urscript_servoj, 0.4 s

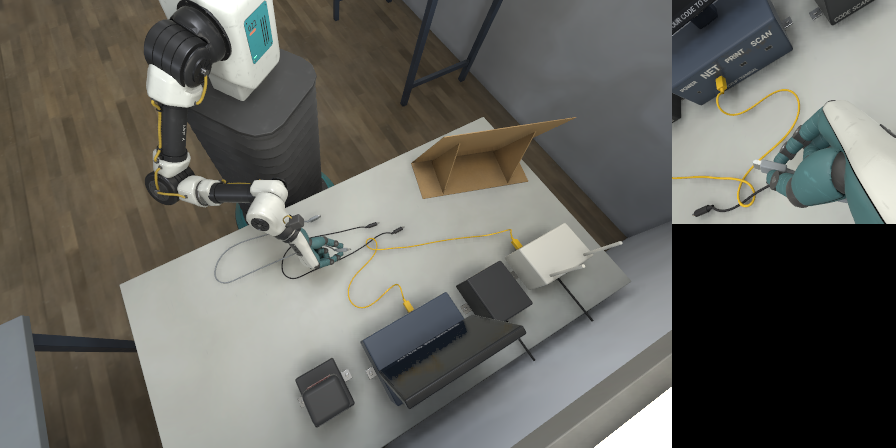R joints -13 32 127 18 -60 111, 450 -292 894, 59 63 -51, 46 -78 -43, 0, tips 16 36 125, 16 56 125, 7 45 63, -10 43 56, -22 42 51. Torso joints 342. Base. Camera 560 -522 1682, -18 34 -92, 88 48 1
servoj([-0.2241, 0.5532, 2.2115, 0.3122, -1.0481, 1.9395])
rq_move(255)
set_thumb([0.016, 0.036, 0.125])
set_index([0.016, 0.056, 0.125])
set_middle([0.007, 0.045, 0.063])
set_ring([-0.010, 0.043, 0.056])
set_little([-0.022, 0.042, 0.051])
set_torso([0.342])
set_base([0.000, 0.000, 0.0000])

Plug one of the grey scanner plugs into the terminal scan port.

servoj([-0.1285, 0.6095, 2.1032, 0.4479, -1.0532, 2.2056])
set_thumb([0.017, 0.045, 0.122])
set_index([0.017, 0.047, 0.123])
set_ring([-0.011, 0.043, 0.056])
set_little([-0.021, 0.041, 0.052])
